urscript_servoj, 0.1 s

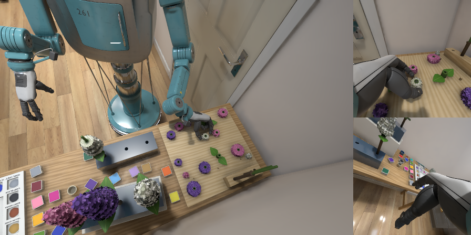R joints 13 3 -16 131 -5 -104 15, 416 -162 171, 0 0 -100, 100 0 0, 96, tips 15 -12 123, 21 106 124, 4 106 125. L joints 7 20 -7 93 -32 -93 143, 421 475 35, 53 36 -77, 56 -83 0, 25, tips 15 -19 124, 15 -74 126, 6 -43 74. Torso joints 407. Base. Camera 712 289 761, -45 6 -89, -6 99 10
servoj([0.2344, 0.0554, -0.2786, 2.2807, -0.0801, -1.8109, 0.2543]) # right
rq_move(0) # right
set_thumb([0.015, -0.012, 0.123]) # right
set_index([0.021, 0.106, 0.124]) # right
set_middle([0.004, 0.106, 0.125]) # right
servoj([0.1248, 0.3467, -0.1290, 1.6156, -0.5611, -1.6314, 2.4908]) # left
rq_move(189) # left
set_thumb([0.015, -0.019, 0.124]) # left
set_index([0.015, -0.074, 0.126]) # left
set_middle([0.006, -0.043, 0.074]) # left
set_torso([0.407])
set_base([0.000, 0.000, 0.0000])

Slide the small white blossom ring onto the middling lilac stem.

servoj([0.1331, 0.3414, -0.1311, 1.5840, -0.5648, -1.6116, 2.5016]) # left
rq_move(208) # left
set_thumb([0.015, -0.024, 0.124]) # left
set_index([0.015, -0.069, 0.126]) # left
set_middle([0.006, -0.043, 0.075]) # left
set_base([0.000, 0.000, 0.0004])
